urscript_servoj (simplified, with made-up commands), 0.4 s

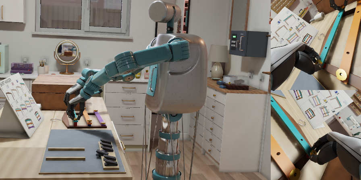R joints 39 36 -39 82 42 -57 8, 564 -251 59, 1 0 -100, 95 32 1, 16, tips 16 31 124, 24 61 125, 7 63 125. L joints 83 24 -112 83 46 -36 59, 540 67 59, 0 1 -100, -87 48 0, 14, tips 17 -33 124, 24 -62 125, 5 -63 124. Torso joints 410. Base. Camera 559 2048 530, -16 -97 -15, -99 16 5
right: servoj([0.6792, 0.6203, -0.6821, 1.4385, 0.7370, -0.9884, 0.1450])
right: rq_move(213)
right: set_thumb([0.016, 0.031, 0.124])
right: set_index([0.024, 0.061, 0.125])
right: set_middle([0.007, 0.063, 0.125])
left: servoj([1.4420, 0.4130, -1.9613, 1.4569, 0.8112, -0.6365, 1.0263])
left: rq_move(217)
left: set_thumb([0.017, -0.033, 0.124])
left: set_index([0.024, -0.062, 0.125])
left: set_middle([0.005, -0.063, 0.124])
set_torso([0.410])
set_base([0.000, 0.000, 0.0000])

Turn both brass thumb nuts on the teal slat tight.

right: rq_move(253)
right: set_thumb([0.017, 0.046, 0.119])
right: set_index([0.023, 0.054, 0.122])
right: set_middle([0.006, 0.056, 0.122])
left: servoj([1.4547, 0.4116, -1.9789, 1.4447, 0.8602, -0.5964, 0.9568])
left: rq_move(255)
left: set_thumb([0.015, -0.060, 0.113])
left: set_index([0.021, -0.047, 0.120])
left: set_middle([0.006, -0.050, 0.119])
set_base([0.000, 0.000, -0.0002])
